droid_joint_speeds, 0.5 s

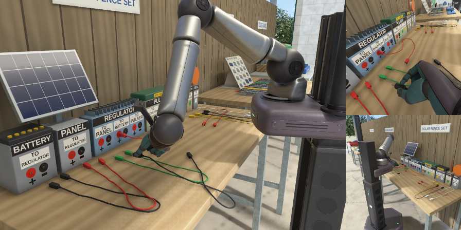R joints -24 63 28 95 101 -84 37, 510 177 73, 68 -17 -71, -23 -97 0, 1, tips 15 36 124, 16 59 125, 7 45 62, -10 43 56, -22 42 51. Torso joints 742. Base. Camera 254 940 425, 18 -94 -27, -98 -19 0

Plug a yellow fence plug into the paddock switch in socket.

[0.00, 0.22, -0.08, -0.19, -0.08, 0.08, 0.00, 1.00, 0.000, 0.000, 0.000, 0.000, 0.000, 0.000, 0.000, 0.000, 0.000, 0.000, 0.000, 0.000, 0.000, 0.000, 0.000, 0.000, 0.000, 0.000, 0.000]
